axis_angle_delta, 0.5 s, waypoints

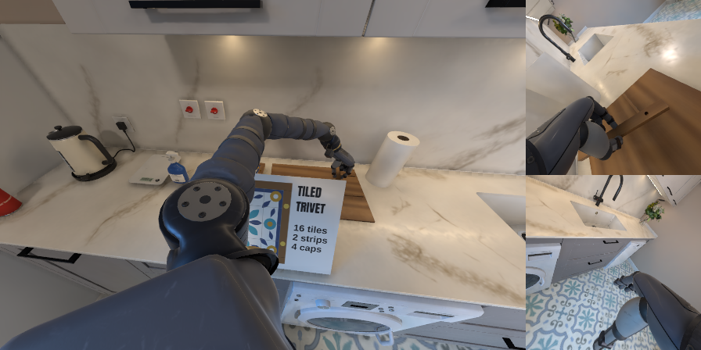R 425 -439 277, 0 0 -100, 100 0 0, 96, tips 15 -12 123, 21 106 124, 4 106 125, -13 107 122, -28 104 102. L 619 450 68, 0 1 -100, -79 62 0, 6, tips 15 -31 124, 16 -60 125, 6 -44 68, -10 -40 60, -21 -41 55. Base. Head 66 43. Camera 84 75 598, 30 67 -68, 91 -41 0

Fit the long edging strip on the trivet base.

right position: 0.0 0.1 0.0
left position: -10.5 3.3 0.1; rotation: 0.00 0.02 -1.00 21.0; gripper: 0.0; thumb: 0.2 -2.0 -0.8; index: 0.3 2.1 -0.8; middle: 0.0 0.0 -0.4; ring: 0.0 -0.1 -0.3; little: 0.0 -0.1 -0.3
base: 0.1 0.0 0.0
